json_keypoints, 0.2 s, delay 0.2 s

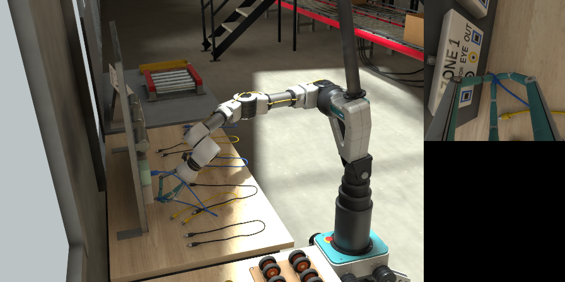R 863 45 42, 61 -29 -74, -66 33 -67, 11, tips 0 -9 197, 12 5 198, -12 4 198. Base. Camera 962 1562 986, -18 -89 -43, -97 23 -7
{"arm": {"points": [789.9, 79.7, 131.2, 872.8, 39.8, 52.7, 852.4, 49.7, 32.1], "thumb": [0.0, -9.5, 196.8], "index": [12.3, 4.8, 197.7], "middle": [-11.7, 4.2, 197.9]}, "base": [0.0, 0.0, 0.000]}

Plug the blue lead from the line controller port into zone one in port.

{"arm": {"points": [738.2, 76.0, 166.9, 829.5, 64.4, 89.2, 815.5, 66.3, 75.1], "thumb": [0.0, -8.1, 196.6], "index": [-1.1, 2.5, 193.7], "middle": [1.9, 2.1, 193.8]}, "base": [-0.2, 0.0, 0.000]}
